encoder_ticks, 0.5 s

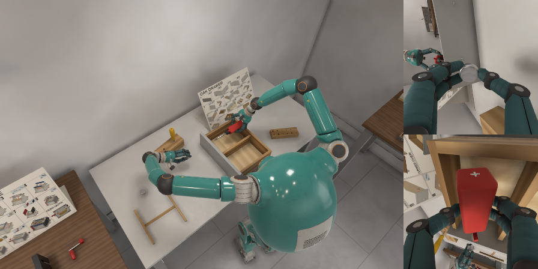R joints 141 32 -142 97 -11 16 2, 530 7 140, 20 39 -90, -90 -28 -33, 34, tips 0 -21 142, 12 31 148, -12 31 148. L joints 66 82 -79 67 -11 82 57, 455 356 106, -3 -90 -43, 8 42 -90, 20, tips 0 18 144, 12 -19 146, -12 -19 146. Torso joints 451. Base. Camera -333 560 1403, 56 -21 -80, -38 -93 -2
3652,2409,437,3148,1926,2226,2073,34,0,-21,142,12,31,148,-12,31,148,2793,2978,1152,2806,1920,2978,2697,20,0,18,144,12,-19,146,-12,-19,146,451,0,0,2048

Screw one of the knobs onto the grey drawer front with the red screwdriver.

3652,2398,432,3141,1929,2231,2080,19,0,17,118,12,-10,131,-12,-9,133,2775,2965,1089,2868,2085,2909,2996,6,0,-15,125,12,11,131,-12,9,132,452,0,0,2048
